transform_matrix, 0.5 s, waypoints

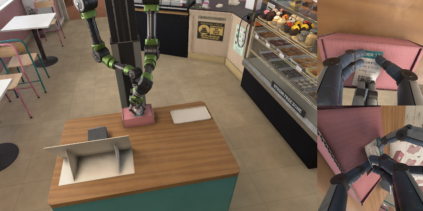R 491 26 98, 76 -11 -64, 64 -9 77, 0, tips 0 -5 144, 12 6 146, -12 8 146. L 559 24 96, 2 1 -100, 2 -100 -1, 20, tips 0 19 146, 12 -18 147, -12 -18 147. Base. Camera 1808 10 1123, -78 10 -62, 16 99 -4
right matrix: 0.140 0.637 0.758 0.491 0.990 -0.089 -0.108 0.026 -0.001 0.766 -0.643 0.098; gripper: 0.000; thumb: 0.000 -0.005 0.144; index: 0.012 0.006 0.146; middle: -0.012 0.008 0.146
left matrix: 1.000 0.023 0.017 0.559 0.023 -1.000 0.006 0.024 0.017 -0.005 -1.000 0.096; gripper: 0.020; thumb: 0.000 0.019 0.146; index: 0.012 -0.018 0.147; middle: -0.012 -0.018 0.147
base: 0.000 0.000 0.000

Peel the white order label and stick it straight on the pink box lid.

right matrix: 0.140 0.637 0.758 0.490 0.990 -0.089 -0.108 0.026 -0.002 0.766 -0.643 0.099; thumb: 0.000 0.000 0.142; index: 0.012 0.000 0.143; middle: -0.012 0.001 0.144
left matrix: 1.000 0.023 0.016 0.544 0.023 -1.000 0.008 0.025 0.016 -0.008 -1.000 0.083
